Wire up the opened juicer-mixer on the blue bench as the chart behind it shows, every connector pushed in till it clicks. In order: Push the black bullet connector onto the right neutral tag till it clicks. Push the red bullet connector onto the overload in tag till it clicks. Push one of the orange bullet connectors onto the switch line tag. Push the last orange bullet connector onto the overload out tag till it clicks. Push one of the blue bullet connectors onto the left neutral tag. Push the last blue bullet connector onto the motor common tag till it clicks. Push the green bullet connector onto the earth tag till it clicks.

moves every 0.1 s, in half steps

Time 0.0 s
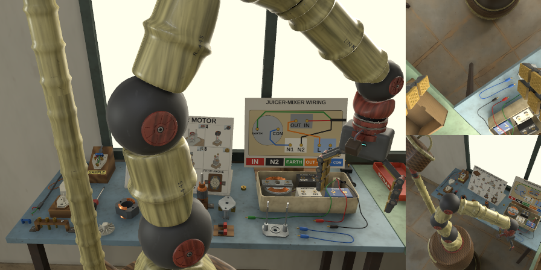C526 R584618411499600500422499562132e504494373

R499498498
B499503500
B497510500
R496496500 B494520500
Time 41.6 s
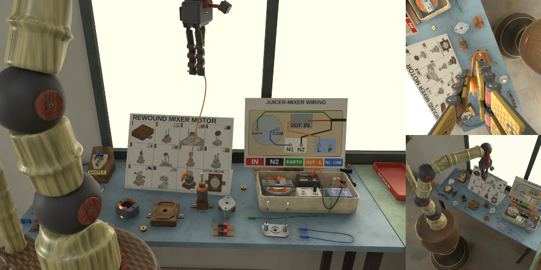C526 R498563490499600500461500408010e443494401

R615494480499476498500
R616496482498476496500
R616496482498476496500
R615496480499476498500
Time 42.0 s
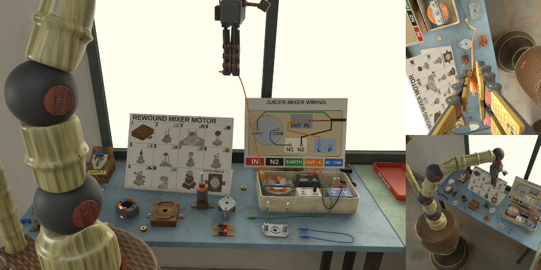C526 R522562487499600500478500403010e453496408

R613496477501476497500
R613498477501476497500
R613496477499474498500
R611496477499474498500
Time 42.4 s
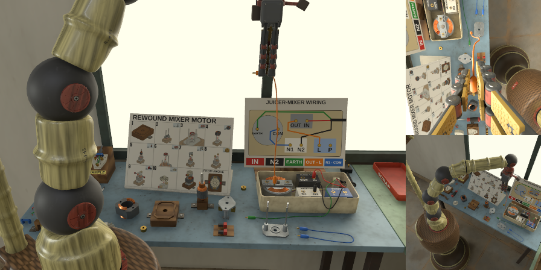C526 R545561482499600500496500400010e466500414

R610498476499476498500
R608498475501476497500
R600498476501476497500
R589498477499476498500
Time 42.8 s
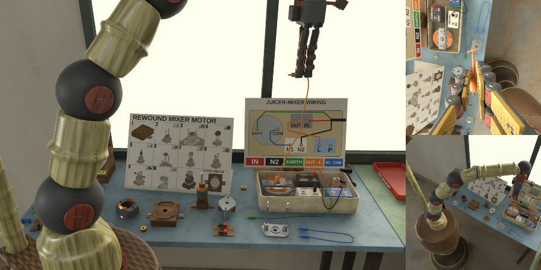C526 R568561478499600500514500401010e482507419

R573500481499478498500
R557498486499480498500
R538498491500484500500
R523496493502490499500
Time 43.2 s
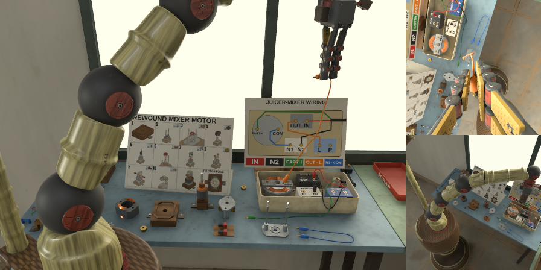C526 R581562475499600500528500404010e493514422

R509498496
R499494498499498498500
R496496500
hold
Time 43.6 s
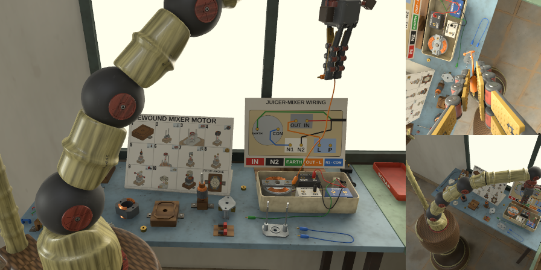C526 R583562474500600500530500405010e494515422

hold
hold
R495496498
R491496500
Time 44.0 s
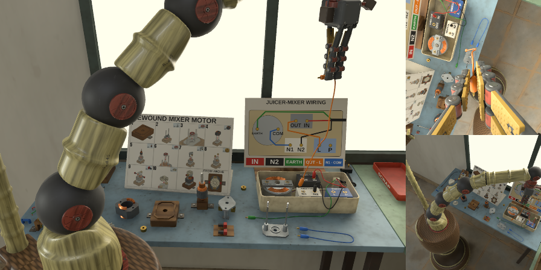C526 R583562474500600500530500405010e495515422

hold
hold
hold
hold
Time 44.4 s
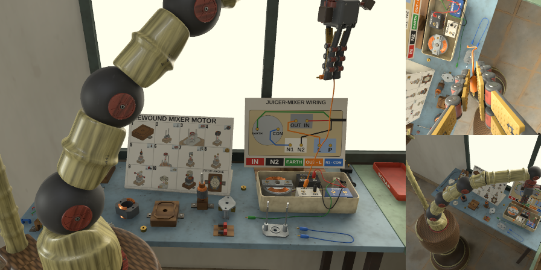C526 R583562475500600500530500405010e494515422

hold
hold
hold
hold
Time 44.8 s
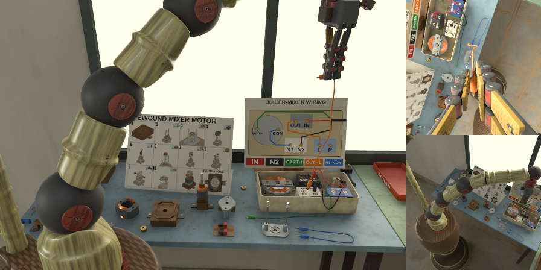C526 R583562475500600500530500405010e494515422

hold
hold
hold
hold
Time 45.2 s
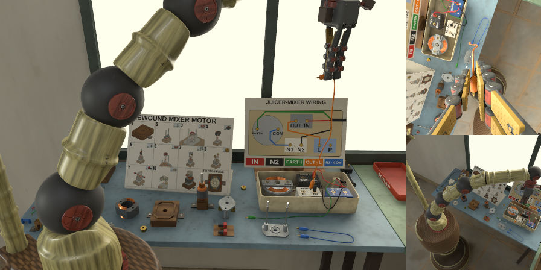C526 R583562475500600500530500405010e494515422

hold
hold
hold
hold
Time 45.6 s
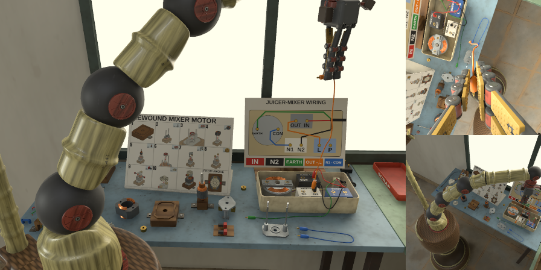C526 R583562475500600500530500405010e494515422

hold
hold
hold
hold
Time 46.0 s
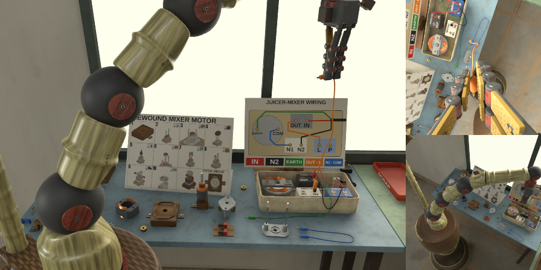C526 R583562475500600500530500405010e494515422

hold
hold
hold
hold
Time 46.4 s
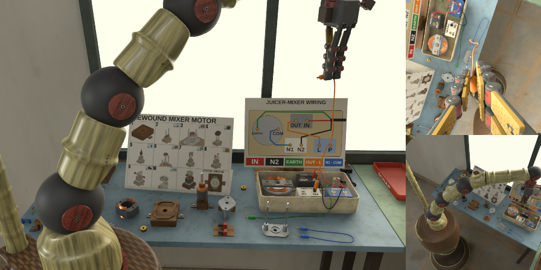C526 R583562475500600500530500405010e494515422

hold
hold
hold
hold
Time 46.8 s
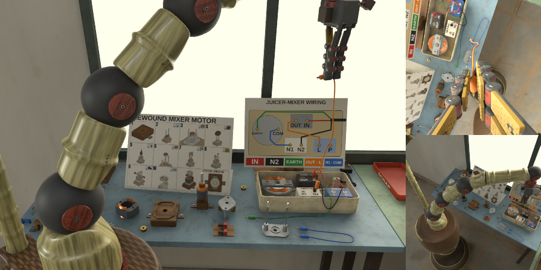C526 R583562475500600500530500405010e494515422

hold
hold
hold
hold
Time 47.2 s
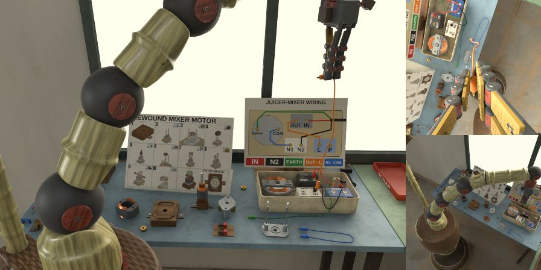C526 R583562475500600500530500405010e494515422

hold
hold
R510510502
R524528504
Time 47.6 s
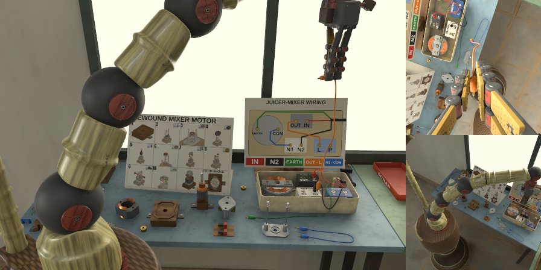C526 R584563475500600500530500405010e495515423

R536558505
R538582506
R528600502
R515608499503500496500
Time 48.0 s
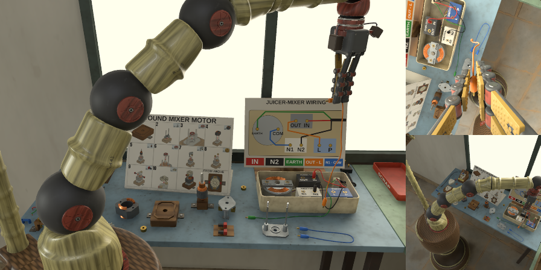C526 R592582476499600499530500405010e501521425

R505610496506500484500
R502608495508500474500
R504604494510500466500
R514604493511500463500
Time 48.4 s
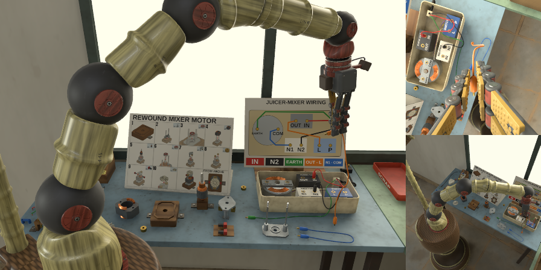C526 R594606475517598505530500405010e494517421

R526604494510498462500
R537604498510498462500
R540600514510500462500
R542592531511500463500
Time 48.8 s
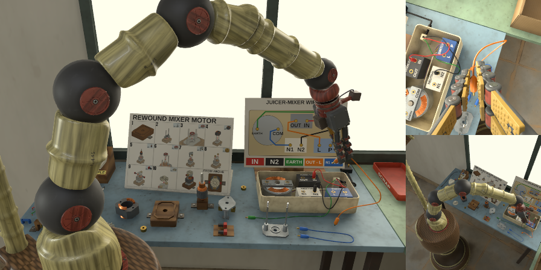C526 R602628476541590512530499405010e491519420

R539584552511500463500
R535576568512498461500
R532568580512498461500
R528564586513498463500
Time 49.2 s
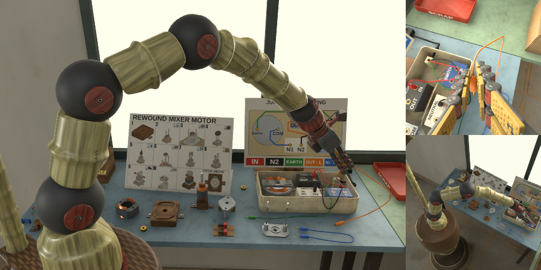C526 R611644490562576518530498405010e494532427

R525564584511498463500
R521566576511498463500
R514570557512498465500
R507572537512498465500
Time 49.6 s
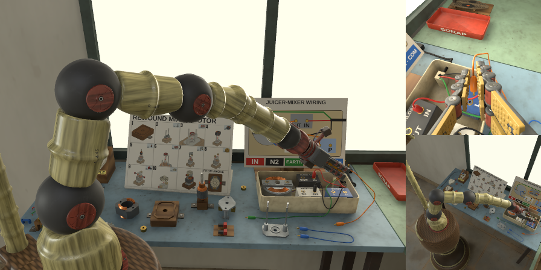C526 R616660504578558523530497405010e491564431

R499560516510498471500
R495542504507500479500e486594498
R496518500e502536508
hold
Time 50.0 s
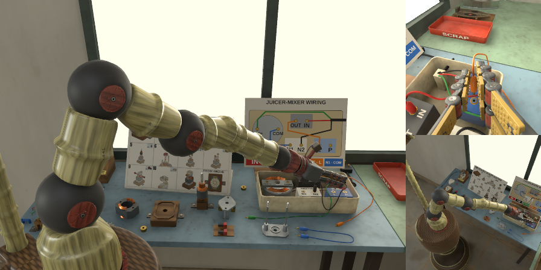C526 R616668506585547525530497404010e486584430

R497498499
hold
hold
hold
